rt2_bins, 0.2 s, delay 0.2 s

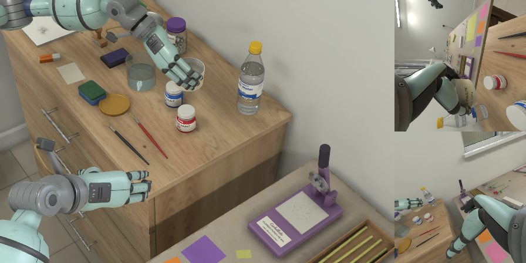R 501 66 233, -16 73 -67, 99 14 -8, 96, tips 15 -12 123, 21 106 124, 4 106 125, -13 107 122. L 581 466 164, 63 31 -72, -44 90 0, 67, tips 17 -8 125, 21 -89 125, 4 -91 125, -12 -89 122. Camera 722 -600 1061, -7 70 -71, 99 13 3

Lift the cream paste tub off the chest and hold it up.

0 134 136 123 155 131 132 0 128 128 128 128 128 128 128 128 128 128 128 128 121 92 136 129 127 124 115 127 129 128 128 128 128 128 128 128 128 128 128
